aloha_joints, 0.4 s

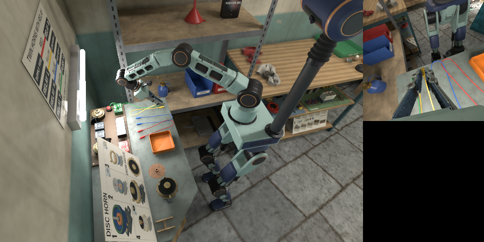R joints 33 65 15 60 -27 97 -13, 427 -274 89, -66 2 -75, 3 100 0, 11. Torso joints 390. Base. Camera 532 658 1017, -17 -63 -76, -98 22 4
[0.579, 1.138, 0.263, 1.054, -0.464, 1.685, -0.227, 0.08, 0.390, 0.000, 0.000, 0.000]

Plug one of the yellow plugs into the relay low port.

[0.676, 0.867, 0.384, 1.253, -0.392, 1.473, -0.228, 0.00, 0.390, 0.000, 0.000, 0.000]
